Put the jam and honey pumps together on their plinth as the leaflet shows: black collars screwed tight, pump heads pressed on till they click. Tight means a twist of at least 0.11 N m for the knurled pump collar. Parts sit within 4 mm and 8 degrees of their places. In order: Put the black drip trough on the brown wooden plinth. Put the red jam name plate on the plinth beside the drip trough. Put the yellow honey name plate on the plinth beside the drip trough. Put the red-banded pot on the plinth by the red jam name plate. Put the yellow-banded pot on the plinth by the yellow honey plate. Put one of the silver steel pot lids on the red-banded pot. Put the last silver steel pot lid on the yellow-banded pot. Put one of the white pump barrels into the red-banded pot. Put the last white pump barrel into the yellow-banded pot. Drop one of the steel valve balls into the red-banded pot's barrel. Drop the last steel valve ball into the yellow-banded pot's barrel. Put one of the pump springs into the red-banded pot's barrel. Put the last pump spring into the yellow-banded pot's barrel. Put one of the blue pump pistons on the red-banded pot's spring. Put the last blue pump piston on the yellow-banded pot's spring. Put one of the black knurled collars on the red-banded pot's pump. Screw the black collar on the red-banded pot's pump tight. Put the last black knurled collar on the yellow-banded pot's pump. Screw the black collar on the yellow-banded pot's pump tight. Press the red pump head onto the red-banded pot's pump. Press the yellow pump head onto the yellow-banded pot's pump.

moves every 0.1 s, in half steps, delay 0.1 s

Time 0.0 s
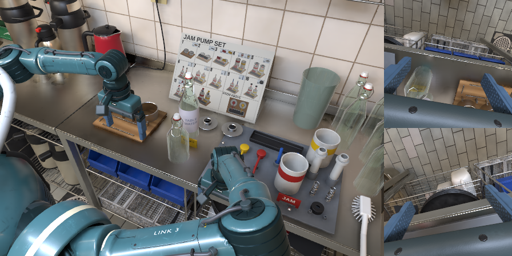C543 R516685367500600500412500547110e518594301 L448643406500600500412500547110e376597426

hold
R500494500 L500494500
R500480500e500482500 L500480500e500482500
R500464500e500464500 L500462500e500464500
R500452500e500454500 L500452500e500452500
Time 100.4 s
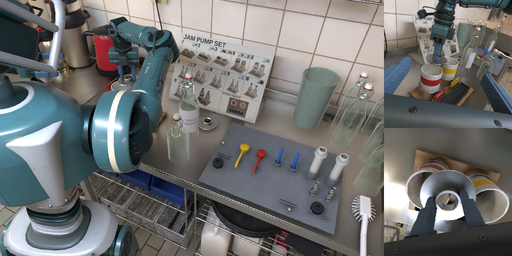C543 R424661504501600501600499509037e471596444 L375635487598511515515500401110e282619415

R463512501
R487504501
hold
hold
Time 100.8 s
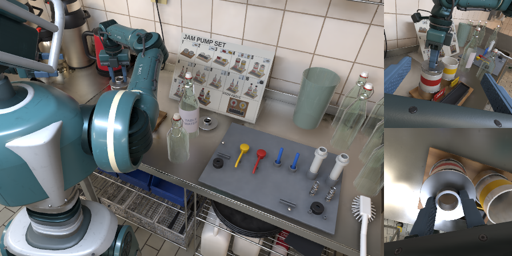C543 R419663504501600502600499509037e467597445 L375635487598511515515500401110e282619415

R502508500
R502518500502500500500
R502522500
R502518500
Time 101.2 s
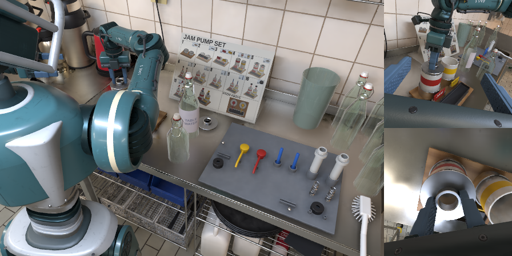C543 R419666504500600502600499509037e467599445 L375635487598511515515500401110e282619415

R500510500
hold
hold
hold
R500502500500500500515
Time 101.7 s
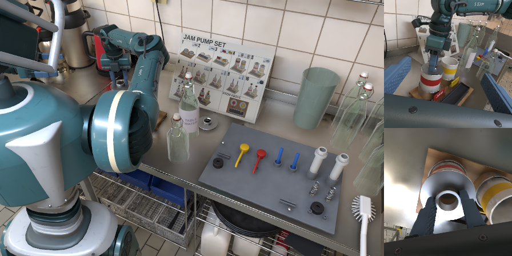C543 R419667504501600503600499510037e467599445 L375635487598511515515500401110e282619415

hold
hold
hold
hold
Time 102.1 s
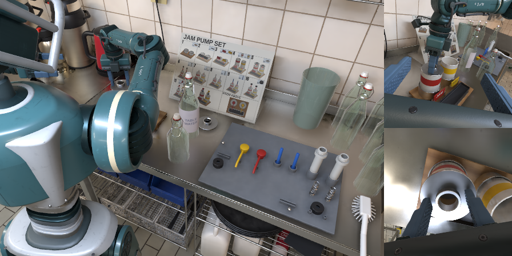C543 R419667504501600503600499510052e467600445 L375635487598511515515500401110e282619415

hold
R502468500
R511436499500502500500
R548424491501514496500
R589436481500526492500e571444479
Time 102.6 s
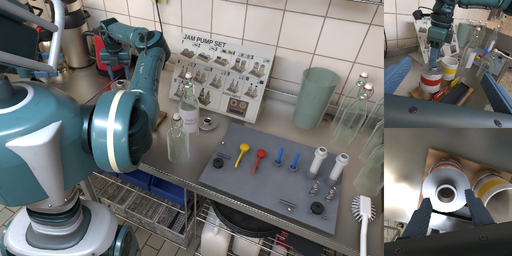C543 R423657503502600503600498506052e471594444 L374635487598510515515500401110e282619415

R623462477498528493500e591456473
R632488475495524497503
R619506478492516498500
R597510483494512500500
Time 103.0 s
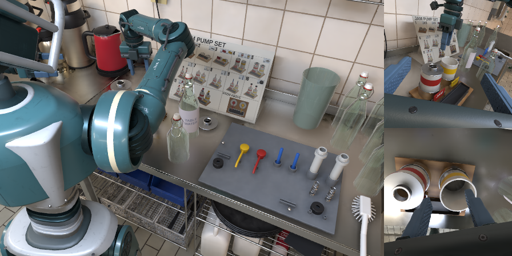C543 R449653499506600500599494488055e490588438 L375635487598511515515500401110e282619415

R580510487494508500500
R575510488494508500500
R595514483493514502500
R617518478490520506503
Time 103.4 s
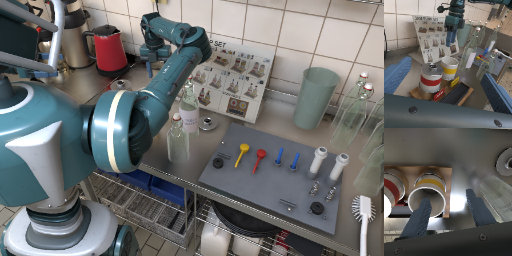C543 R467655496504600495598495481055e501590433 L375635487598510515515500401110e282619415

R622520475489526510500
R609520478489530512500
R581516483491528512500
R557512486493526511500
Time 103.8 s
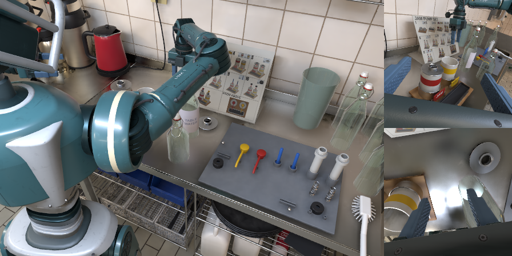C543 R489659492494599488593500462058e512594426 L375635487598511515515500401110e282619415

R563522481495534511500e531512475
R577532474495546511500
R570536474495544505500
R550538475496536499500
